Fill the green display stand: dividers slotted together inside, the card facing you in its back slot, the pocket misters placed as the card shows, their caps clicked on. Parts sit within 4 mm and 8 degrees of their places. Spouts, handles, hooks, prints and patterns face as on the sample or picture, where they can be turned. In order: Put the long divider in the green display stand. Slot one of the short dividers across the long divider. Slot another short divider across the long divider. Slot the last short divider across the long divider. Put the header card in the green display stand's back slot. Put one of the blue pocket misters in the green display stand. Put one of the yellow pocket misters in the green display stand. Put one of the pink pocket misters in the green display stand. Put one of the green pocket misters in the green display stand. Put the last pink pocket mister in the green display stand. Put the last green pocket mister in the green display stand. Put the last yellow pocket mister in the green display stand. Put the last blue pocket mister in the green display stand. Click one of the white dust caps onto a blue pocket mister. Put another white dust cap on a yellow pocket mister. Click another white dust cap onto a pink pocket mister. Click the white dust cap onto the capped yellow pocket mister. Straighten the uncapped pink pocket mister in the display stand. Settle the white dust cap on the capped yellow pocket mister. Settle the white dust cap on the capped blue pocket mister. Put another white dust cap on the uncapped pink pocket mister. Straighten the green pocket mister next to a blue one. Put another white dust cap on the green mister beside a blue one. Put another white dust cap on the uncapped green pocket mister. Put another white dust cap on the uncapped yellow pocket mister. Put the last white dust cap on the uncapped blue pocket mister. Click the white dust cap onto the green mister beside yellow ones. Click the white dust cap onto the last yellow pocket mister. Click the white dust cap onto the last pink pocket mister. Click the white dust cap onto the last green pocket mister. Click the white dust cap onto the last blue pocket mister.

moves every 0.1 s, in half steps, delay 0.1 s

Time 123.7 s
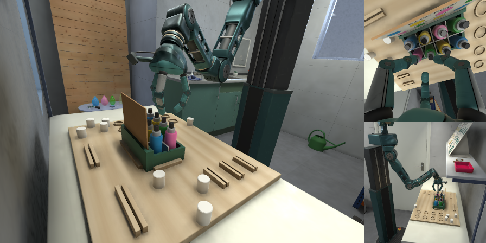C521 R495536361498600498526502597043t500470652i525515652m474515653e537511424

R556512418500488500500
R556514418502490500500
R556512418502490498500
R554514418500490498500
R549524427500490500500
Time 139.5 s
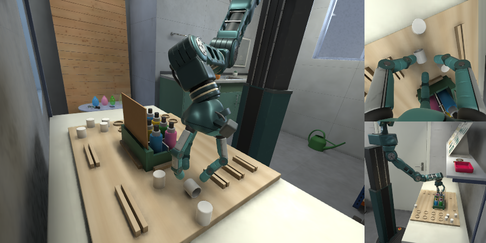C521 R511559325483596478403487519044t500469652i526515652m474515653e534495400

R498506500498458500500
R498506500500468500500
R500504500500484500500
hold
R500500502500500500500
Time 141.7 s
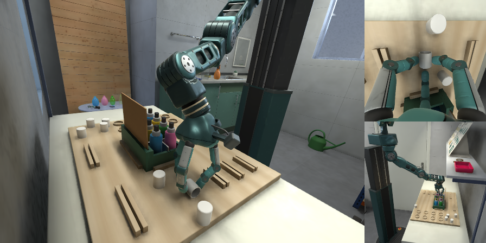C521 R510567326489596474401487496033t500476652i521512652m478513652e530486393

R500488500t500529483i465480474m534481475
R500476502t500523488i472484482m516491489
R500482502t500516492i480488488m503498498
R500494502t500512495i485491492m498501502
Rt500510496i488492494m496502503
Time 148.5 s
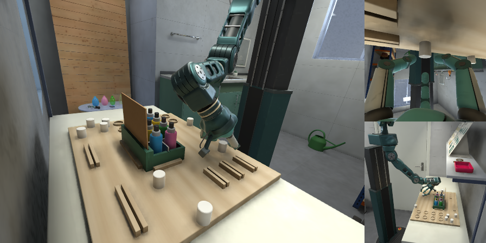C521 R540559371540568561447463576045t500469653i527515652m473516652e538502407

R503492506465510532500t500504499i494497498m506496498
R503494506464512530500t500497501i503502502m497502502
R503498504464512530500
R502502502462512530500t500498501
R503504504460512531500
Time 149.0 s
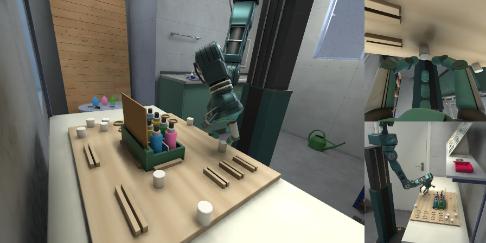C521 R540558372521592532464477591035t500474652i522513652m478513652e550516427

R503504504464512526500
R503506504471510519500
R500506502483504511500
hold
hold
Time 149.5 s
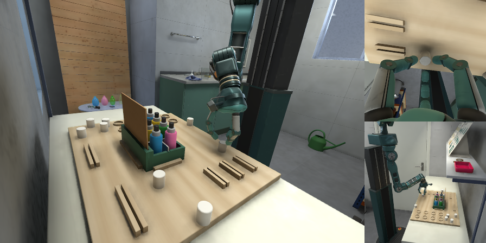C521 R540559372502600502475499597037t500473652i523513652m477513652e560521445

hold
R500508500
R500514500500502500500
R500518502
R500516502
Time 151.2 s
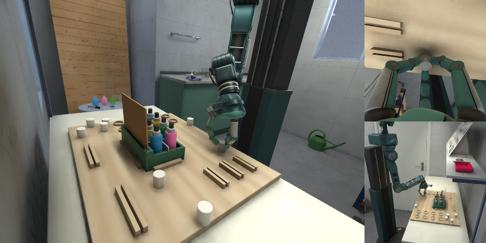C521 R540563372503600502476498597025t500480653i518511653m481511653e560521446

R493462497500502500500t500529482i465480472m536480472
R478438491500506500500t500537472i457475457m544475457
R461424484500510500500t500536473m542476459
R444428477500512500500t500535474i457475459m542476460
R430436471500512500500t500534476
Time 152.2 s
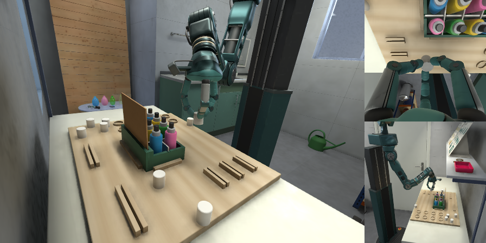C521 R514537361503600501493499600018t500489648i519511652m483510651e543513424

R411472464498514502500t500499503
R415486465498512502500t500493508
R435498472498508502500t500495506
R468502487t500499501
Rt500502499
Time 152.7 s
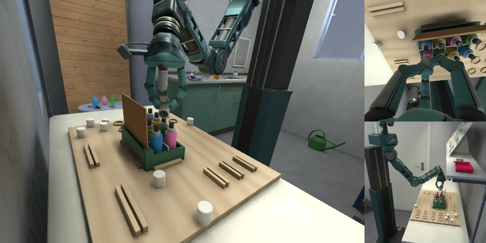C521 R492531351502600501505499600016t500509637i519511653m484509651e529503414

hold
hold
hold
R500498500
R507490505504498501500t500499500
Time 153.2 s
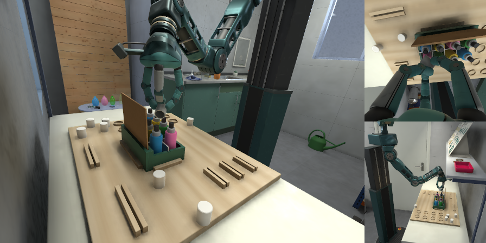C521 R491531351501600500505499600018t500511636i519511653m484509651e529503414

R518484513509496503500
R539496528517490507500
R559516541528486510500
R570534547536482510500
R571544549540480512500
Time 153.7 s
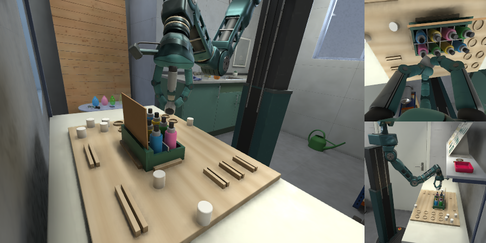C521 R499531357496599513499487599017t500510636i519511653m484509651e534505413

R569550550544478511500
R566556548548478509500
R559566541548480507500
R552576534545482505500
R539584526541484504500
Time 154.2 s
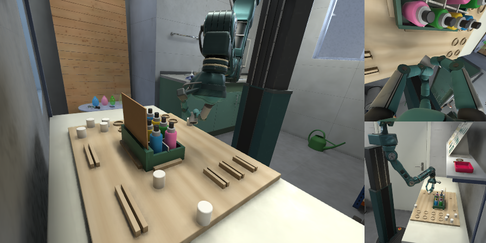C521 R517545371481584550483447583017t500510636i519511653m484509651e548510414

R525584516535488503500
R513566508522492500500
R504546501510496498500
R500524502504498499500
hold
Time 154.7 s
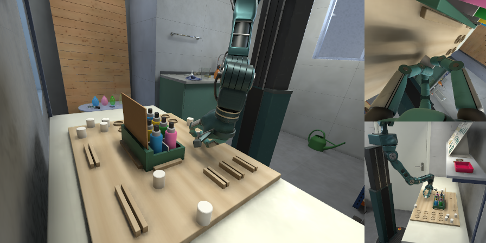C521 R523564376474567570477425562017t500510636i519511653m484509651e552508410

hold
R501506496513500504500
R501512492523500506500
R501510492517500505500
hold
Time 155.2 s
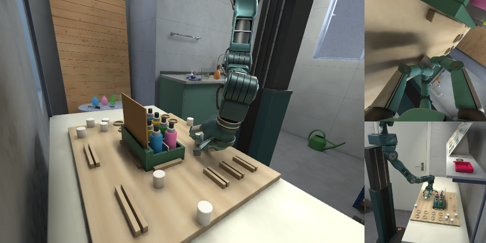C521 R523566376471558577479418554017t500510636i519511653m484509651e551503403

hold
hold
hold
hold
hold
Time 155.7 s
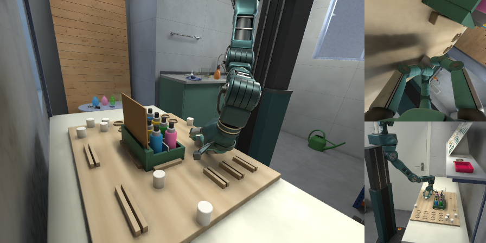C521 R523566376471557577479418553017t500510636i519511653m484509651e551503403

hold
Ri471484479m526485481
R500500502t500501500i508505499m491505499
Ri511506498m489506497
Ri511507498
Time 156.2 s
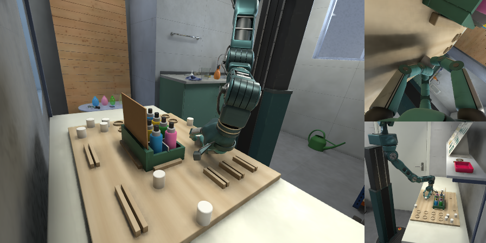C521 R523566375471557577479418553018t500510636i518511652m483510651e551503403

Ri512507500m490506500
Ri503502502m497502503
Ri499499502m501499503
hold
Ri497498500m503498501
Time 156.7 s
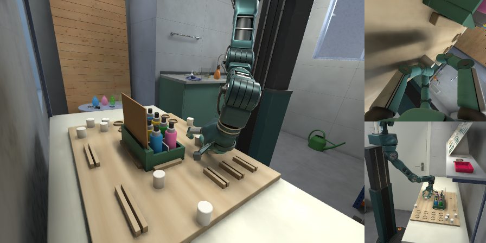C521 R523566375471557577479418553036t500511636i530518652m472516651e551503403

Ri498499500
hold
hold
R501496496
R503492491
R502482489
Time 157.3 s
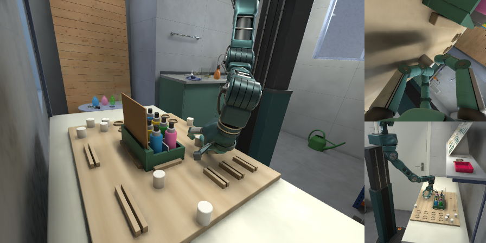C521 R523566375471557577479418553031t500511636i527516652m475515652e551503402

R502474489
R502466489
R503464493
R502476498
hold
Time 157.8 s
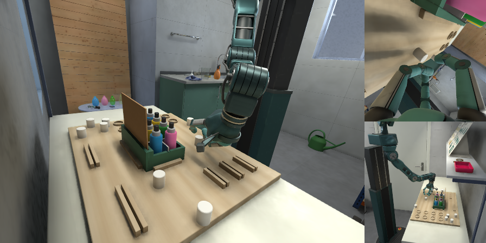C521 R524558372471557577479418553031t500511636i527516652m475515652e552502401

hold
hold
R497498505488502498500t500482512i489494500m509495500
R494496511475506496500t500467516i494496500m504498500
R493494517465508494500t500467514i498499500m501500500
R493492519456510493500t500477507m497502500
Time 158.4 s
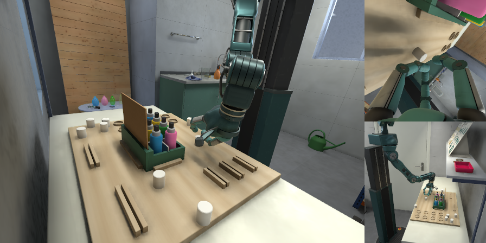C521 R523557374475567570479426564023t500488649i521512652m480512652e551508411

R495492519452512491500
R494492515452512491500t500497499
R492496515454512489500t500499499
R492500515456514489500
R494504515455514487500
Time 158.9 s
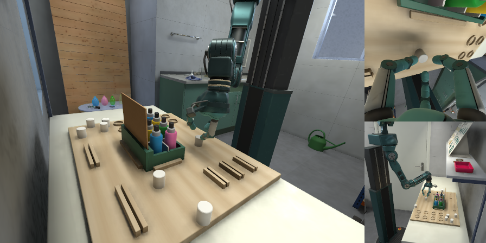C521 R522557377488593535483463592038t500473652i523514653m477514652e553518432

R494508513457514487500
R495512509466512489500
R499512504474508492500
R500508500487504496500
R500504500
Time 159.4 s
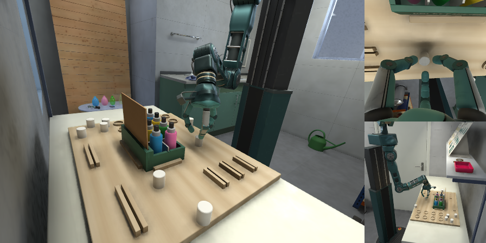C521 R521559379499600505491495599038t500473652i523514653m476514652e557520444

R500502500500500500500
hold
hold
R500510500
R500518500
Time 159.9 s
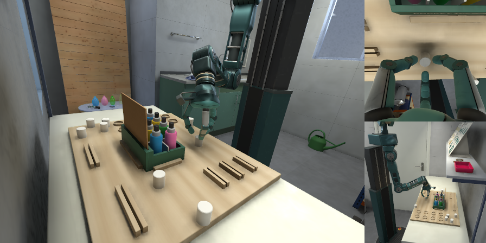C521 R521559379500600503492497600038t500473652i523514653m476514652e557520445

R500522500
R498520500
R500512502
hold
R500500500
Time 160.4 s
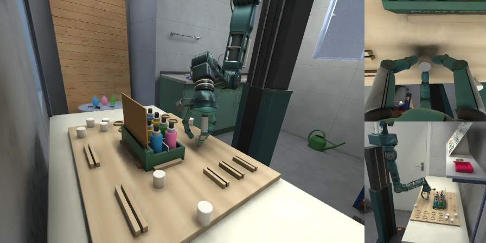C521 R521564379500600504492496600038t500473652i523514653m476514652e558521446

hold
Rt500503500i497499500m502499500
Rt500505500i496497500m504498500
R500502498t500505500
Rt500505500i495497500m504498500
R500500500t500505500i495497500m504498500
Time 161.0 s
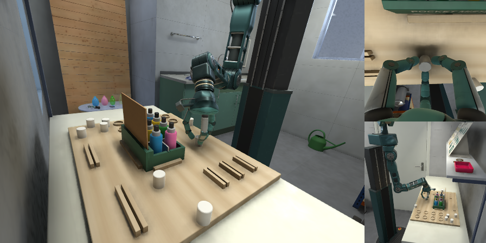C521 R521564379500600504492496600030t500477653i520512653m479512652e558521446

Rt500505500m504498500
Rt500501499i498499499m502499499
Rt500508496i489494494m511494494
Rt500515492i481489488m519489489
R500496500t500519490i476486484m524486485
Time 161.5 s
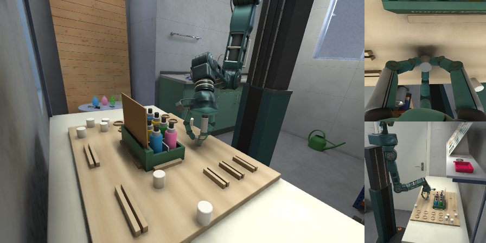C521 R521564379500600504492496600023t500481652i517510652m482510652e558521446

R500492500i477487486
R500492500
hold
Ri477487486
hold
R500496500
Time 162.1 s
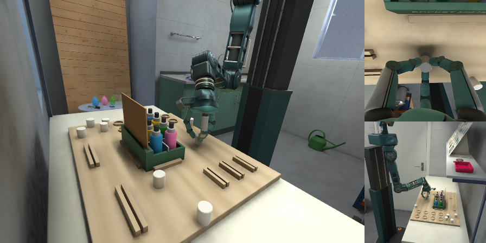C521 R521563379500600504492496600022t500482651i516509652m482510652e558521446

R498480500
R498460498500502500500
R491434491500506500500
R481416483500508500500
R467416471500510500500
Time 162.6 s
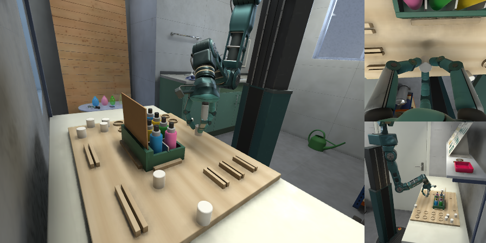C521 R519549377500600503495497600022t500482651i516509652m482510652e554520441

R455426461500510500500
R443440450500510500500
R434452444500512500500
R429466438500512500500
R427476435500510500500
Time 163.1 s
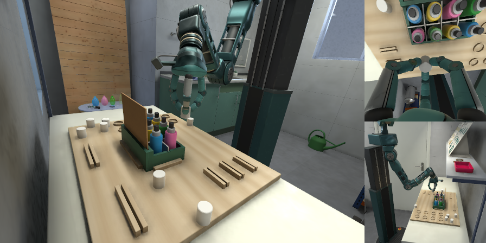C521 R503534363500600503506497600022t500482651i516509652m482510652e539511423

R427486435498510500500
R432496440498508500500
R453512461498506502500
R474524480
R491520493
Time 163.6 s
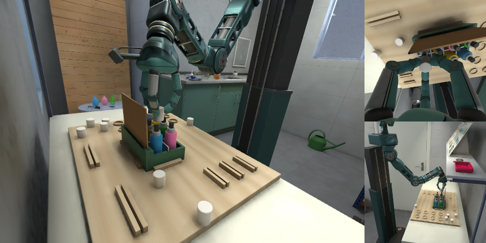C521 R489534351501600503512497599022t500482651i516509652m482510652e529502413

hold
hold
hold
R502514500500500498500t500520489i473485482m527485482
R502526500t500523487i470484479m530483479
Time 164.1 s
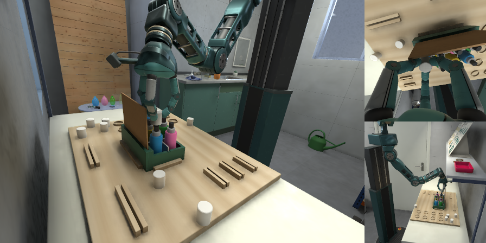C521 R488537350501600502512498599021t500482651i516509652m483510652e529503413

R502528500i469483478m531483478
R500524500t500523487i469483478
R500522500i469483478
R500522500
R500524500
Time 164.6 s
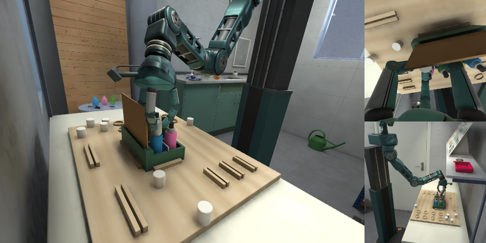C521 R488544350501600502512497599021t500482651i516509651m483510651e531504415

R500526500
R500532502
R500532502
R500524500
R500514500
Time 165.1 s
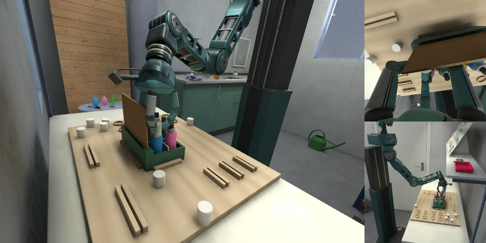C521 R488544350500600501512499599021t500483651i516509651m483510651e531504415

R500502500
R500494502
R500494502
hold
hold
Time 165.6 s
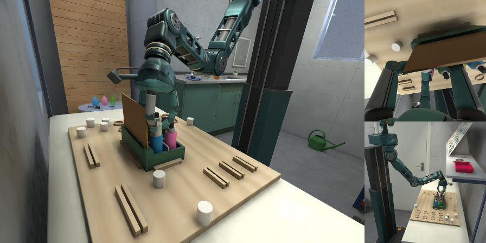C521 R488544350501600503512497599021t500482651i516509651m483510651e531504415

hold
R500498498
R500500498t500518491i476486485m524486486
R502504502t500506497i491495496m509495496
R505506505498500502500t500499500i501500500m499500500
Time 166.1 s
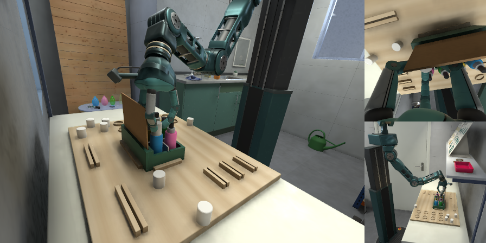C521 R488544350501600503512497599022t500482651i517510652m482510652e531504415

Rt500499500
Rt500499500i501501500m499501500
Rt500498500i501501500m499501500
R498500500t500495500i504502500m497502500
R500482500t500494500i505503500m496503500
